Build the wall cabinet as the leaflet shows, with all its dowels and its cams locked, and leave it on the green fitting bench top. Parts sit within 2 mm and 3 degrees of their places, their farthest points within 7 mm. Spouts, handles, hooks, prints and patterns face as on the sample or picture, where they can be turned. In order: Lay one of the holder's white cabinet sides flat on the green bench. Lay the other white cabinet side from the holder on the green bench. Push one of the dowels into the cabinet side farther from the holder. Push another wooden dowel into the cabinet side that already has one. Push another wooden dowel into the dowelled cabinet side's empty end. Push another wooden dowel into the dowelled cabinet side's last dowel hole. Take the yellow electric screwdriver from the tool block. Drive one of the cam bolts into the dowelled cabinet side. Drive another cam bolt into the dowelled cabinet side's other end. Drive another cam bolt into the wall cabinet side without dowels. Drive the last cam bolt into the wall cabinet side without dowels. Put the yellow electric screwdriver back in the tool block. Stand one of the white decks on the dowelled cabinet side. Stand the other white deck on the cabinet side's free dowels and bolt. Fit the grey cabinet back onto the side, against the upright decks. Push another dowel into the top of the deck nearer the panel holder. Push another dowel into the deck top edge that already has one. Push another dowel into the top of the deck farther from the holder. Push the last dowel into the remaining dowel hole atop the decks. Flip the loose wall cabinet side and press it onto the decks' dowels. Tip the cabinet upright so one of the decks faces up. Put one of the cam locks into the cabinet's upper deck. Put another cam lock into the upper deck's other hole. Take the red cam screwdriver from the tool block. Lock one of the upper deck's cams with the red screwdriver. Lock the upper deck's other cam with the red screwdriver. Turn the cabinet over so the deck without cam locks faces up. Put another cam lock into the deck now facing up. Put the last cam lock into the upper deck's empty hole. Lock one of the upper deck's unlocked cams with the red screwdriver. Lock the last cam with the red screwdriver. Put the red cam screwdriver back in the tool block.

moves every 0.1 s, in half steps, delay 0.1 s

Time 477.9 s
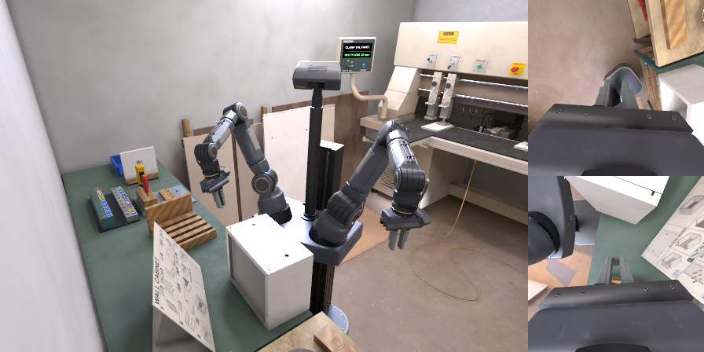C525 R457664528521597490442504418013e468590606 L602655447500600499401500487020e618589524

R574484414495466503500e411542419
R579484411495464503500e434538395
R587484405496460505500
R590486406496458505500
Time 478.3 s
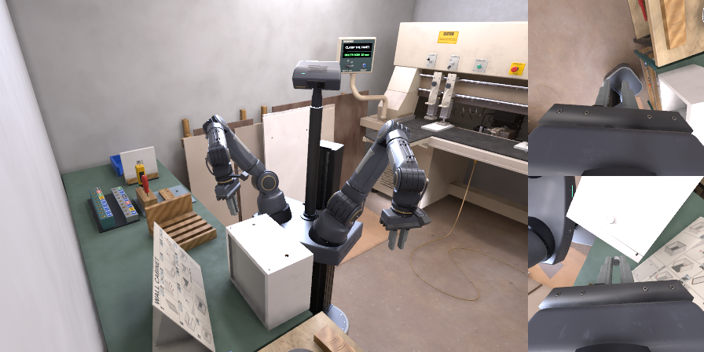C525 R475661506521598494467501405013e447600590 L602655447500600499401500487020e618589524

R593486404494456506500
R594488406495452508500
R594490408496450509500
R595492410495446510500e561534363
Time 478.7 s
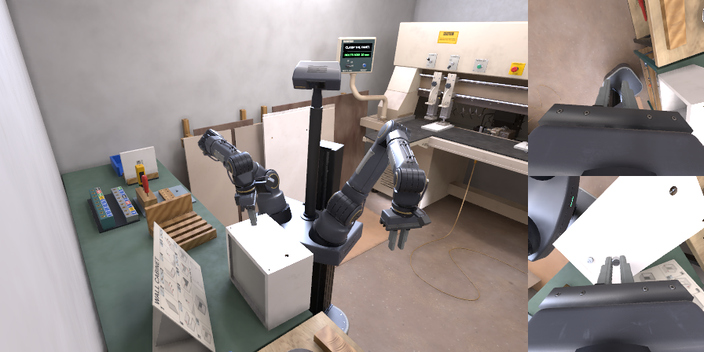C525 R494658485517598498501498400013e447607560 L602655447500600499401500487020e618589524

R591494412495442510500e575536375
R581498421494438513500e584532393
R571500432494438513500
R553502446494444513500
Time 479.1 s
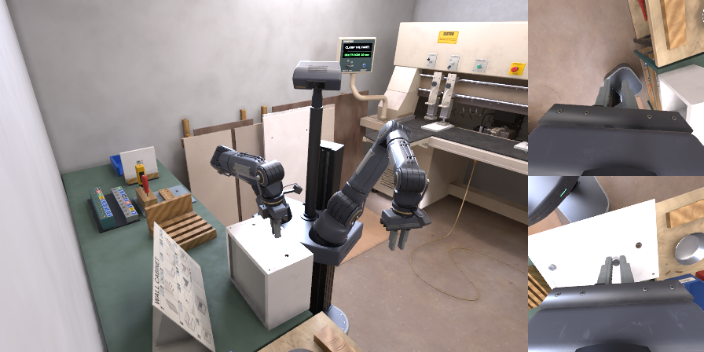C525 R513658467508600502544498410013e463614532 L602655447500600499401500487020e618589524

R535506462495454510500
R518512477495468508500
R508516490498482504500
R503510498498492501500
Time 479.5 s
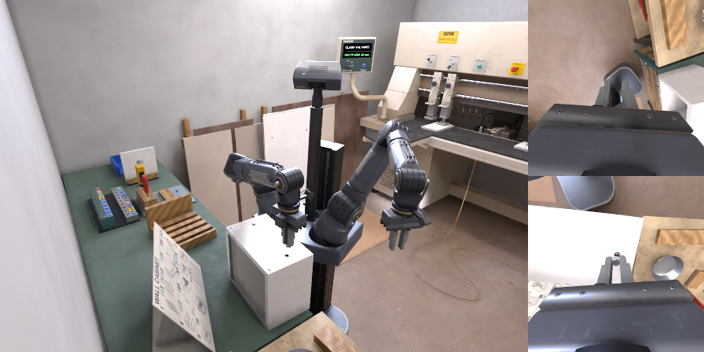C525 R520660459501600501568500427013e476618522 L603655447500600499401500487020e618589524

hold
hold
R499498503
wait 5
R499500506
R497500507
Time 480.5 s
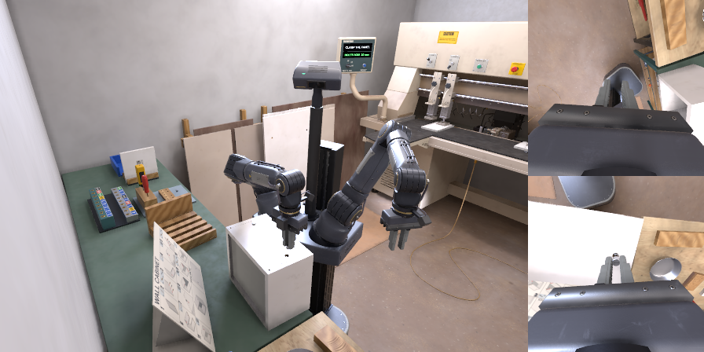C525 R520661458500600500570500428013e476619522 L602655447500600499401500487020e618589524

hold
R500498504
hold
hold
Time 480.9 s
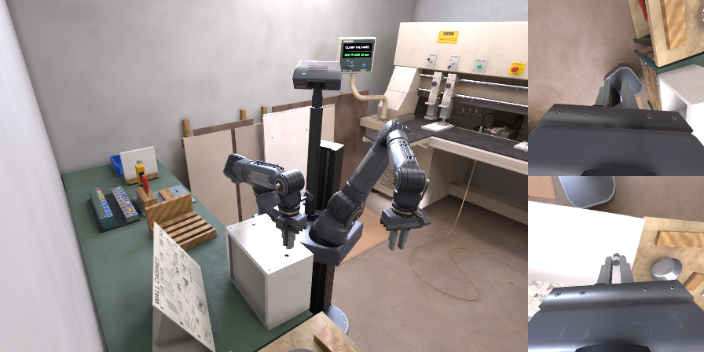C525 R520662459501600500570500428013e476618522 L602655447500600500401500487020e618589524

hold
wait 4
R496510500
R493520497
R493524497
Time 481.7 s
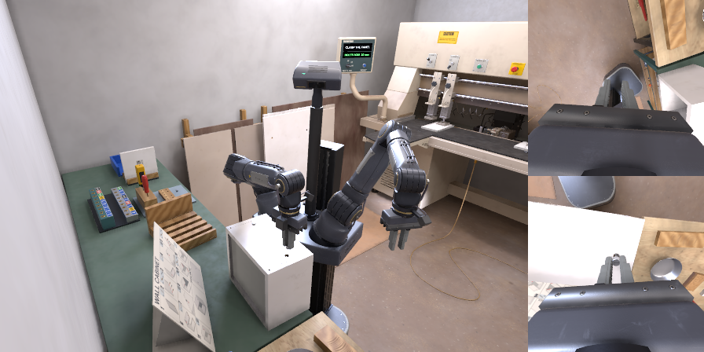C525 R520662459500600500570500428013e475619522 L603655447500600499401500487020e618589524

R496522498
R497516499
R499512503
R500510504
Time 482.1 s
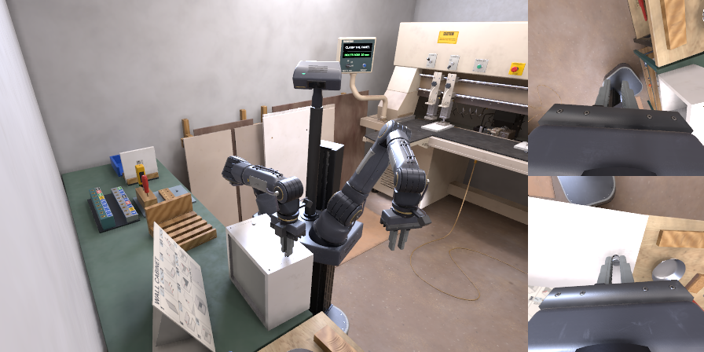C525 R519667457500600500570500428013e474620521 L602655447500600500401500487020e618589524

R500510504
R499506503
hold
hold
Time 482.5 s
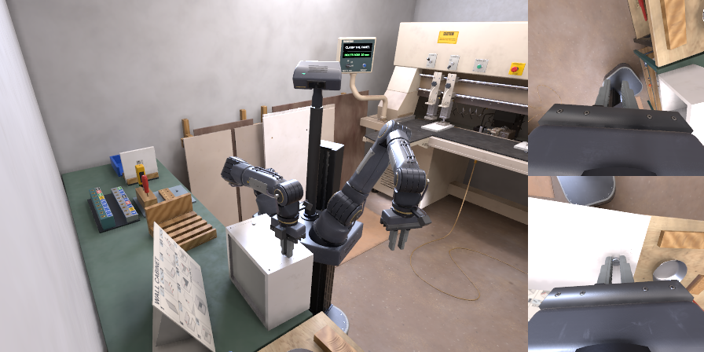C525 R519669458500600500570500428013e474621521 L603655447500600499401500487020e618589524

hold
hold
R499498503498500501511
hold
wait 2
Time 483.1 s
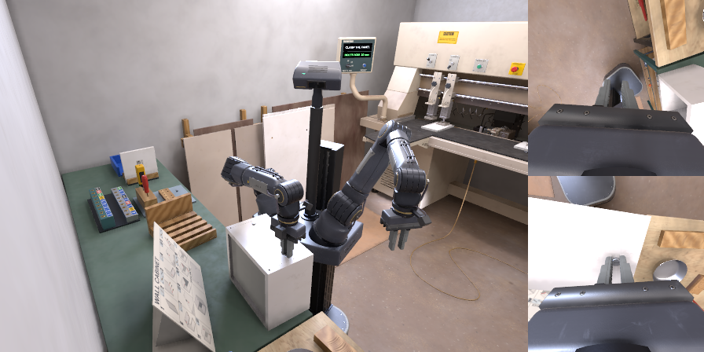C525 R519669458500600500570500428013e474621521 L602655447500600500401500487020e618589524

hold
R499498503
R499488503 L489498505500496500534
R499470503 L470500505500492500500
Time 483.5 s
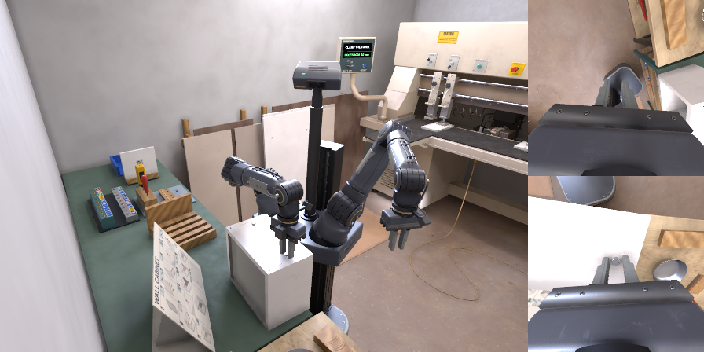C525 R519669457500600500570500428024e474621521 L602655447500600499401500486020e618589524

R496464512500506500500e503492505 L443500507500486500500
R487470525500518500500 L418500509500478500500
R475478539500532500500 L401500512500474500500
R467480556500546500500 L394500512500474500500
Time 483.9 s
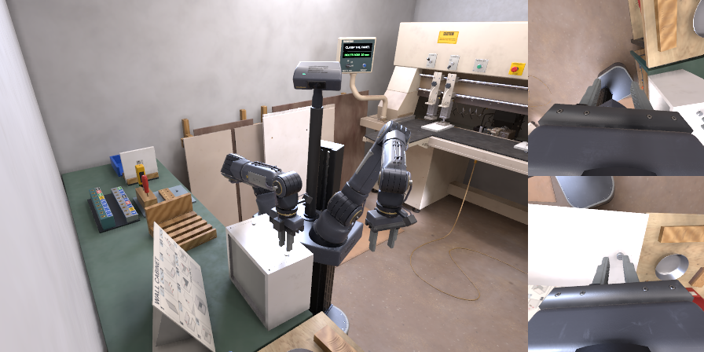C525 R517663460500600500563500422024e473619523 L589656448500600500404500474054e617589522

R459484570500554500500 L391500511500474500500
R455488575500558500500 L393502510498476501500
R452492577502560499500e450466571 L392502508498476501500
R451494580502560499500e454468578 L394502507501476502500
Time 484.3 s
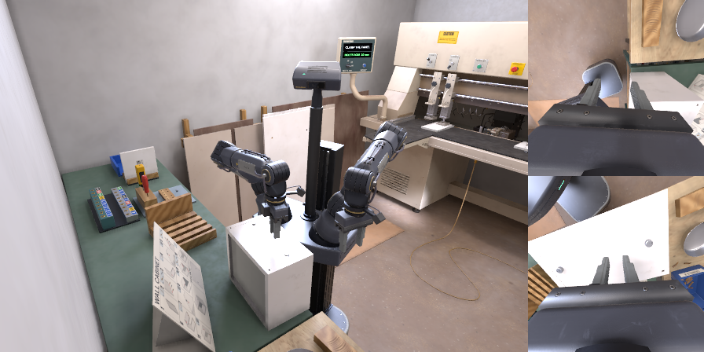C525 R508660475500600499526500404024e463611536 L565656450501600499410500456054e611587515

R448496579500560500500e462466587 L394502507501478502500
R447500585500562500500 L392502508498478501500
R447502585502560499500 L395502509498478501500
R445506589502560499500 L392504508499478503500
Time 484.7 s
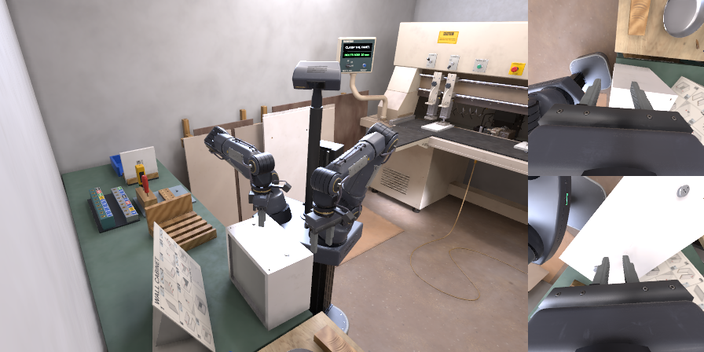C525 R497660492500600499482499402024e455603555 L542657451501600500419501442054e600586505

R444510587500560500500 L391506507501478502500
R444512587500560500500 L394506507500478500500
R445514589500560500500 L394508507498476501500
R445516589500560500500 L395508506498478501500
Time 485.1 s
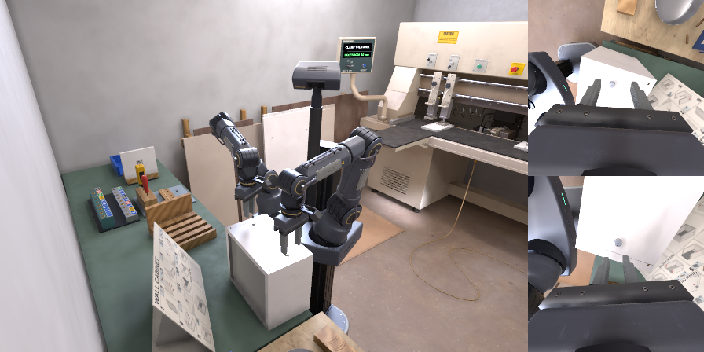C525 R484663511500600499440499420024e456594581 L518658452501600500430501429054e584586497

R445520589502560499500 L395510506500478500500
R445524589502560499500 L395512506501476502500
R449526588501558502500 L397514505499476503500
R450530590501560502500 L396514504498476501500
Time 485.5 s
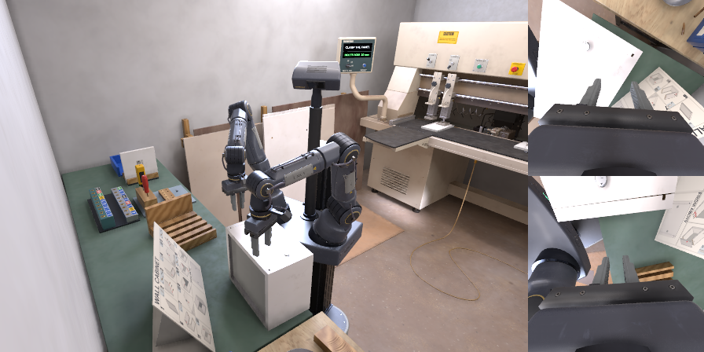C525 R472668530500600499411500454024e475587603 L495661453501600501444501417054e565590492

R450532590500560500500 L398516503498474501500
R451534587500560500500e584494509 L402520502499474503500
R454538588501560502500e567496498 L419520503499478503500
R457540586503558501500e547496489 L440514502498484501500
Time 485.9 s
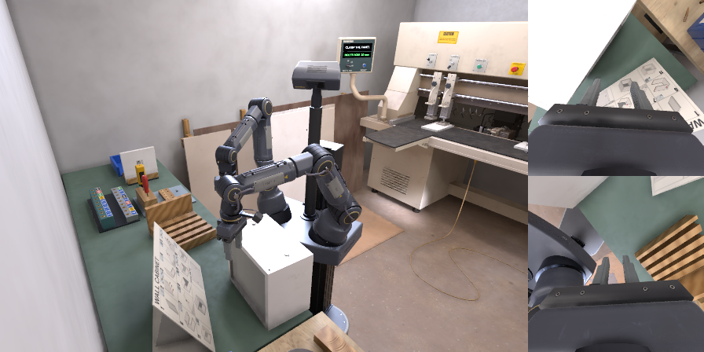C525 R461675549500600499400500498024e497584610 L473665454500600500460501408054e544599490

R460544586500560500500 L463508502500490500500
R461546585500560500500
R466548582501560502500
R469550583503560501500
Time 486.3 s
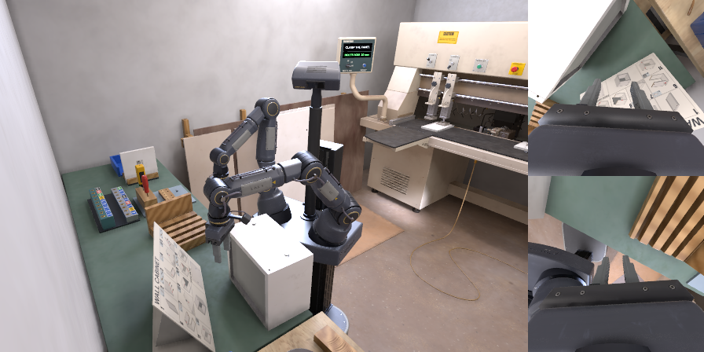C525 R452685567500600499409501542024e505584607 L466667454501600500466501406054e536605490

R473554581503560501500
R475556577501558502500
R478560575500560500500
R485564573500560500500
